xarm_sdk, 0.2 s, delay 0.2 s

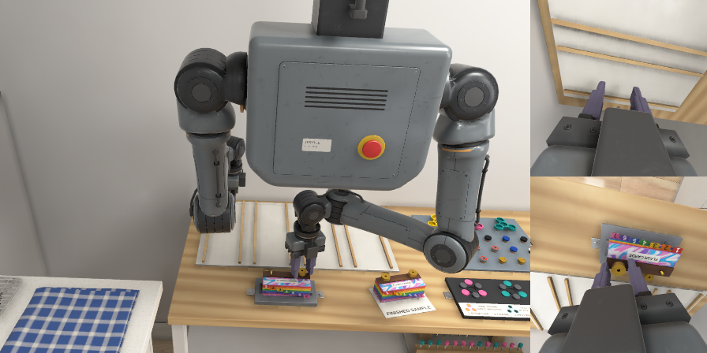R 152 5 838, 1 0 -100, -34 94 0, 34. L 441 219 849, 0 0 -100, -100 0 0, 47. Base. Camera -809 143 1692, 86 -2 -51, 0 -100 5
right.set_servo_cartesian([151.7, 4.9, 837.9, -179.8, 0.3, -160.0])
right.set_gripper_position(306)
left.set_servo_cartesian([441.4, 219.2, 849.0, 180.0, 0.0, -89.8])
left.set_gripper_position(427)
base.move(0.0, 0.0, 0.0)

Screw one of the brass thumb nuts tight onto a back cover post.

right.set_servo_cartesian([151.7, 5.4, 838.1, -179.9, -0.1, -119.1])
right.set_gripper_position(125)
left.set_servo_cartesian([441.6, 219.3, 849.1, 180.0, 0.0, -89.8])
